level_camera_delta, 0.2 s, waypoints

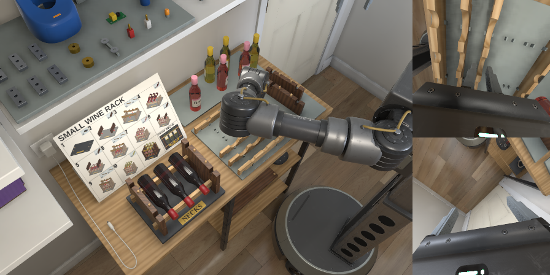R 594 925 1219, 0 100 0, -99 0 -15, 110. L 163 1152 774, 0 100 0, -66 0 75, 22. Base. Camera 1216, 0 84 54, 100 0 0

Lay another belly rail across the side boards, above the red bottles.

R500500500 L499534499500501500500 B500500500
